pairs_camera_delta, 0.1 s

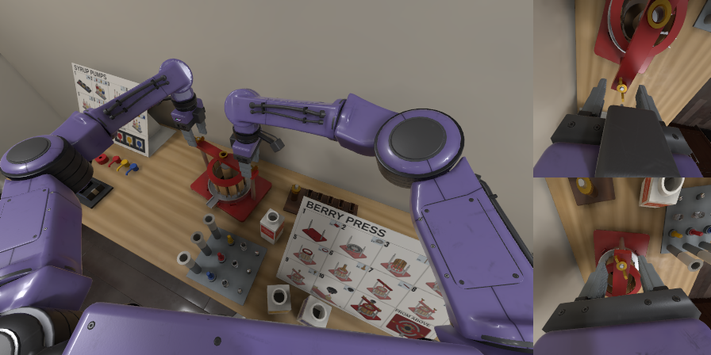R -49 -36 650, 0 59 81, -32 77 -55, 54. L -234 -139 724, 0 59 81, -36 75 -55, 54. Base. Head 6 54. Camera 726, 0 -58 -81

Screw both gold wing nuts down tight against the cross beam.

R: position x=+1 y=-1 z=+0 rotation rx=+0.2 ry=-21.1 rz=-29.4 | L: position x=+0 y=-1 z=-1 rotation rx=+0.0 ry=-21.3 rz=-29.6 | base forward=+0 left=+0 turn_left=+0.0
